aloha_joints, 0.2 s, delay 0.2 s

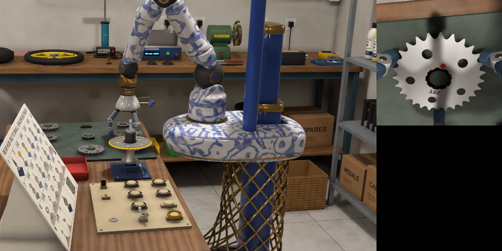R joints -13 26 -35 138 37 24 -110, 347 -96 24, 0 0 -100, 56 83 0, 110, tips 0 -64 147, 55 31 147, -53 31 147. Torso joints 517. Base. Camera 602 2030 689, -22 -93 -28, -98 21 4
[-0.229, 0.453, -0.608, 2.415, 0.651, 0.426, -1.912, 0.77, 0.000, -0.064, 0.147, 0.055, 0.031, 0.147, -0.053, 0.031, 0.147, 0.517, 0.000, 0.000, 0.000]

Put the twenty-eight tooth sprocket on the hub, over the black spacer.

[-0.481, 0.324, -0.755, 2.425, 0.456, 0.521, -1.665, 0.67, 0.000, -0.060, 0.147, 0.049, 0.028, 0.147, -0.047, 0.027, 0.147, 0.518, 0.000, 0.000, 0.000]
